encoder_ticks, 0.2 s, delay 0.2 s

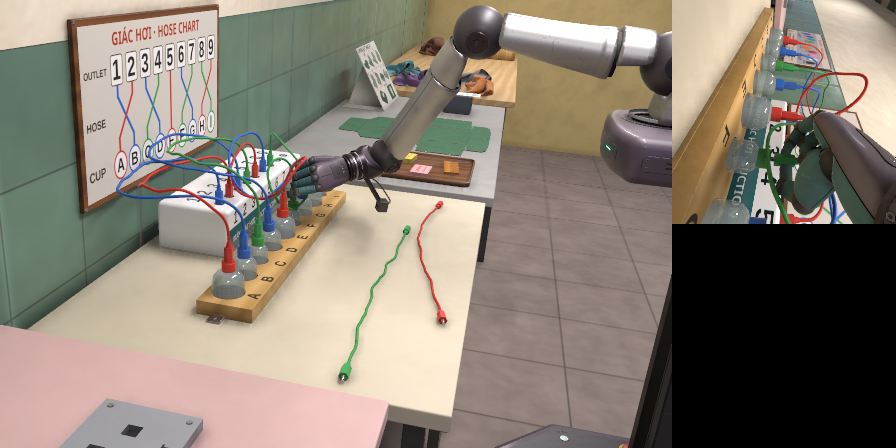R joints 1 86 -19 64 -47 -70 -27, 768 14 90, 90 5 -44, 6 97 24, 1, tips 13 34 106, 19 55 109, 6 45 62, -10 43 56, -22 42 50. Torso joints 794. Base. Camera 368 1385 566, 19 -92 -35, -97 -23 6
2060,3024,1836,2780,1511,1257,1743,1,13,34,106,19,55,109,6,45,62,-10,43,56,-22,42,50,794,0,0,2048

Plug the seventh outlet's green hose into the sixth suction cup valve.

2070,3045,1846,2765,1523,1240,1727,0,20,55,93,24,32,92,6,45,61,-10,44,55,-22,43,50,794,0,0,2048
